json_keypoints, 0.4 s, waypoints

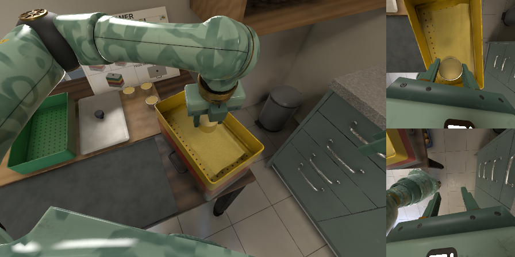R 398 -317 1040, 12 13 -99, 70 -71 -1, 50. L 409 34 1009, 16 7 -98, 38 -93 -1, 50. Base. Head 12 55. Camera 141 15 1352, 56 12 -82, 21 -98 0
{"right": {"points": [384.3, -332.5, 1158.0, 373.7, -292.4, 1040.1, 422.6, -342.0, 1039.5]}, "left": {"points": [389.8, 25.4, 1126.7, 422.0, 2.1, 1008.2, 395.7, 66.5, 1008.9]}, "base": [0.0, 0.0, 0.000], "head": [0.212, 0.959]}

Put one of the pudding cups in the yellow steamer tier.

{"right": {"points": [384.0, -332.2, 1158.2, 373.5, -292.1, 1040.3, 422.4, -341.7, 1039.7]}, "left": {"points": [373.7, -3.3, 1082.1, 404.2, -24.2, 963.9, 382.1, 33.0, 964.0]}, "head": [0.214, 0.958]}
